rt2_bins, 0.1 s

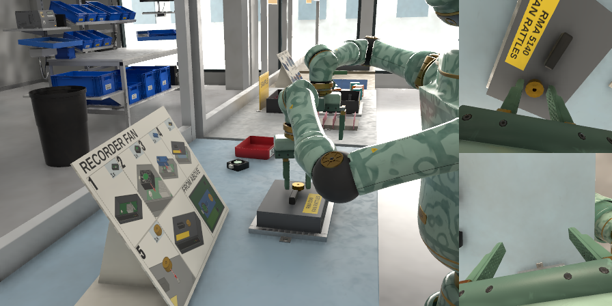R 379 -278 1005, -1 0 -100, -99 16 1, 110. L 441 -36 946, -1 -2 -100, 99 11 -1, 40. Camera 449 990 1350, 14 -94 -30, -99 -14 -3

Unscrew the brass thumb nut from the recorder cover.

0 128 128 128 128 128 128 0 128 128 128 128 128 128 244
